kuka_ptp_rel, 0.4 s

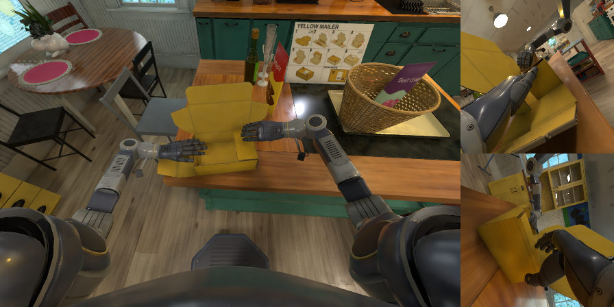R joints 50 43 -67 73 107 -70 -119, 528 -92 87, 47 52 -71, -36 85 38, 63, tips 15 7 124, 21 83 125, 4 87 125, -12 87 122, -28 88 109. L joints 56 38 -66 54 110 -86 -104, 466 171 2, 6 -60 -80, -8 79 -61, 23, tips 57 -104 74, 22 -133 108, 4 -151 106, -18 -145 97, -38 -124 84. Torso joints 639. Base. Head 0 57. Camera 100 0 627, 54 0 -84, 0 -100 0

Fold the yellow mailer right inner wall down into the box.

R: PTP_REL {A1 -2.05, A2 -0.65, A3 -0.32, A4 -1.99, A5 -1.60, A6 1.24, A7 -1.85}
R: GRIP(49.8)
R: SET_thumb({thumb_x 0.1, thumb_y 3.6, thumb_z 0.0})
R: SET_index({index_x 0.9, index_y 2.5, index_z 0.0})
R: SET_middle({middle_x 0.0, middle_y -4.7, middle_z 0.0})
R: SET_ring({ring_x 0.0, ring_y -4.7, ring_z 0.0})
R: SET_little({little_x 0.1, little_y -7.0, little_z 0.1})
L: PTP_REL {A1 -0.05, A2 0.02, A3 0.02, A4 -0.06, A5 0.02, A6 0.01, A7 -0.01}
L: GRIP(19.9)
